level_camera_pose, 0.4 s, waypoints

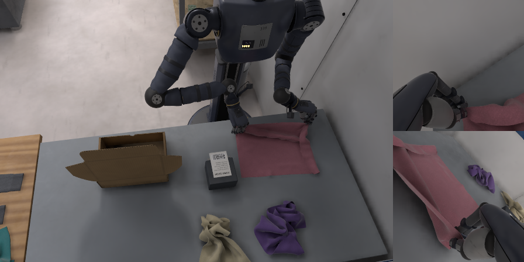R 231 1145 662, 4 100 -8, 47 -9 -88, 0, tips 17 42 124, 22 52 126, 7 47 125, -13 47 122, -27 49 109. L 566 1146 708, 34 93 -18, -94 34 -2, 0, tips 16 -41 125, 23 -52 126, 4 -49 124, -12 -47 122, -27 -49 109. Base. Camera 1196, 2 87 49, 100 -3 0
R558786416504600492547491412000t500500500i500500500m500500500r500500500l500500500 L641787427534593482406534498000t500500500i500500500m500500500r500500500l500500500 B500500500

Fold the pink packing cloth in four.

R558787417503600493547492412000t502533482i496479490m497491495 L641787428t504464481i495522490m501507496r500499500
